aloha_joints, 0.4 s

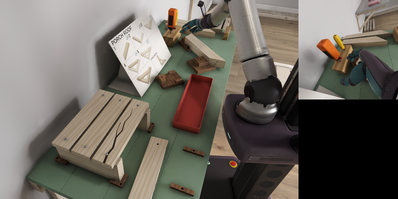R joints 71 48 -17 81 103 28 -34, 275 -674 139, 80 -18 -58, -31 -94 -14, 69, tips 15 5 124, 24 89 125, 6 89 125, -10 40 66, -22 39 60. Torso joints 604. Base. Camera 420 599 721, 3 -74 -67, -100 -5 0
[1.238, 0.835, -0.289, 1.417, 1.789, 0.487, -0.585, 0.72, 0.015, 0.005, 0.124, 0.024, 0.089, 0.125, 0.006, 0.089, 0.125, -0.010, 0.040, 0.066, -0.022, 0.039, 0.060, 0.604, 0.000, 0.000, 0.000]

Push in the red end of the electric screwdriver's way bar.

[1.235, 0.861, -0.278, 1.400, 1.902, 0.431, -0.623, 0.73, 0.015, 0.005, 0.124, 0.024, 0.089, 0.125, 0.006, 0.089, 0.125, -0.010, 0.040, 0.066, -0.021, 0.039, 0.060, 0.604, 0.000, 0.000, 0.000]
